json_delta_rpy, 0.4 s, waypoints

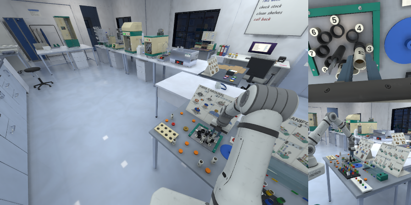R 591 -133 90, 0 0 -100, -48 -88 0, 23. Base. Camera 7 174 746, 77 22 -60, 28 -96 0

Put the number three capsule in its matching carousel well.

{"arm": {"position": {"x": 0.0, "y": 0.0, "z": -2.0}, "rotation": {"roll": 0.0, "pitch": -0.1, "yaw": 0.1}, "grip": 0.16}, "base": {"forward": 0.9, "left": 0.0, "turn_left": 0.1}}
